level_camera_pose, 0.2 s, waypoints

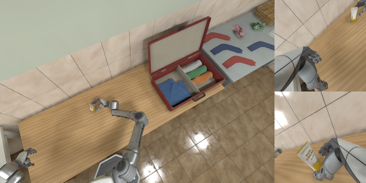R -417 1393 442, -76 50 -40, -47 0 88, 63, tips 12 11 134, 25 91 135, 6 91 136, -11 92 132. L -785 1227 -26, 7 98 -19, 33 -21 -92, 74, tips 11 -6 134, 24 -96 135, 7 -96 135, -11 -96 131. Base. Camera 1459, 1 92 40, 100 -1 0
R396848360424550460453500588063t500500500i500500500m500500500r500500500 L304807243507598481533479408074t500500500i500500500m500500500r500500500 B500500500

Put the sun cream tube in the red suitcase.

R393850359424550460453500589063t500499500r500499500 Lm501500500
